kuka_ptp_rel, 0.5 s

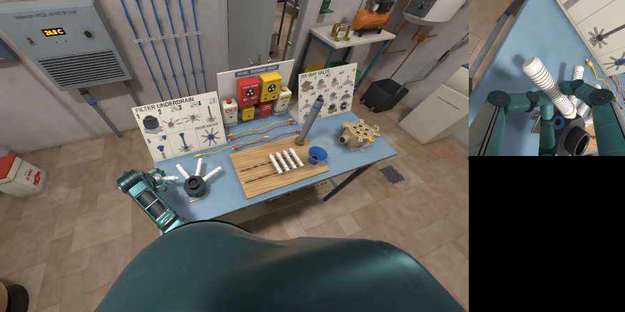R joints -23 20 94 3 -89 105, 550 113 940, 40 -46 -79, -10 -88 46, 12, tips 0 -7 145, 23 13 153, -8 4 147. Torso joints 755. Base. Head -26 55. Camera 95 -31 1639, 52 -25 -82, -44 -90 0

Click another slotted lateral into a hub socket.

PTP_REL {A1 -0.75, A2 -3.46, A3 -0.20, A4 -1.15, A5 4.75, A6 4.19}
GRIP(16.6)
SET_thumb({thumb_x 0.0, thumb_y 0.0, thumb_z 1.0})
SET_index({index_x 0.0, index_y -1.0, index_z -0.5})
SET_middle({middle_x 0.0, middle_y 1.0, middle_z 0.6})
